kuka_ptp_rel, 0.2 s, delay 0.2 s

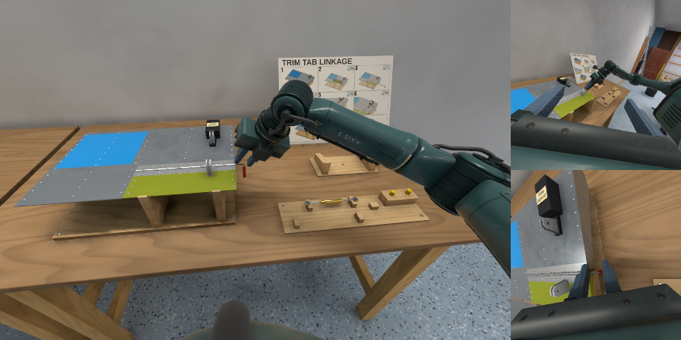R joints 74 27 -67 96 -112 75 64, 544 -17 121, 36 41 -84, 8 -91 -41, 24. L joints 2 38 59 134 -58 85 -18, 299 298 315, 57 -82 -7, -82 -58 1, 110. Torso joints 350. Base. Head -5 40. Camera 116 -7 447, 76 -7 -64, -9 -100 0

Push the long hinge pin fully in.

R: PTP_REL {A1 0.20, A2 -0.94, A3 -0.22, A4 -0.25, A5 -0.46, A6 0.13, A7 0.69}
R: GRIP(23.7)
L: PTP_REL {A1 -0.03, A2 -0.07, A3 0.29, A4 0.07, A5 0.18, A6 0.13, A7 0.05}
